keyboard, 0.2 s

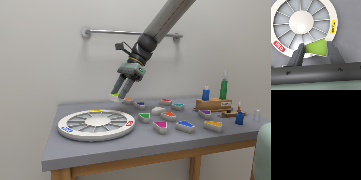R -59 141 658, -47 83 -30, -54 0 84, 50. Camera 1009, 0 19 98, 100 -2 0

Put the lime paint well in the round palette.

> a44 f4 s18 q6 x10
